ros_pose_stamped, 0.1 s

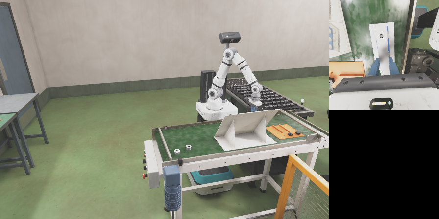R 388 216 100, 0 0 -100, -100 -10 0, 25. Base. Camera 1935 -857 932, -90 17 -41, 20 98 -3
pose: {position: {x: 0.3881, y: 0.2159, z: 0.1001}, orientation: {x: 0.741, y: -0.671, z: -0.001, w: 0.002}}
gripper: {position: 0.0255}
base: {forward: 0.0000, left: 0.0000, turn_left: 0.000}

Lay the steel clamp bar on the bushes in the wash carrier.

pose: {position: {x: 0.3886, y: 0.2163, z: 0.0959}, orientation: {x: 0.741, y: -0.671, z: 0.000, w: 0.001}}
gripper: {position: 0.0130}
base: {forward: 0.0001, left: 0.0000, turn_left: 0.000}
